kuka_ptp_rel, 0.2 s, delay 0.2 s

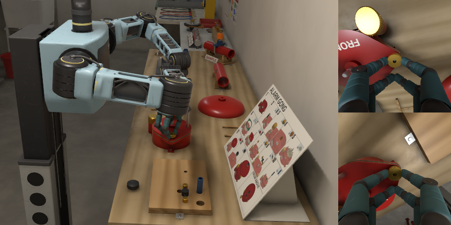R joints 84 8 -99 104 81 -82 -136, 333 58 77, 0 0 -100, -59 -81 1, 19, tips 19 -17 130, 19 18 131, -19 5 126, -19 -5 126. L joints 93 66 -110 129 -100 76 140, 366 226 78, 0 0 -100, 24 97 0, 19, tips 19 17 130, 19 -18 131, -19 -5 126, -19 5 126. Torso joints 771. Base. Camera 340 -1209 733, 0 91 -41, 100 2 4

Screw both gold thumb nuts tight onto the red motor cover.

R: PTP_REL {A1 -1.09, A2 -0.19, A3 1.04, A4 -1.89, A5 -0.51, A6 -1.01, A7 23.57}
R: GRIP(4.3)
L: PTP_REL {A1 0.56, A2 -0.25, A3 -1.03, A4 1.66, A5 -0.93, A6 -0.06, A7 -23.78}
L: GRIP(4.4)
